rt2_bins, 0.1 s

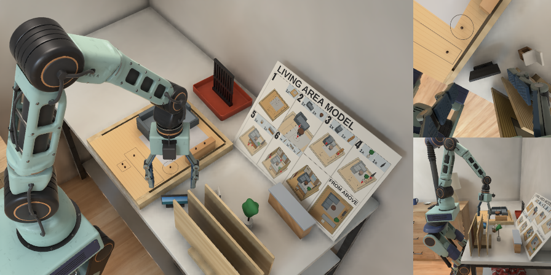R 337 -89 102, -14 -13 -98, 72 -70 -1, 98. Base. Camera -66 -618 1143, 43 43 -79, 72 -70 1

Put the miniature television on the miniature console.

0 127 127 127 127 128 129 74 128 128 128
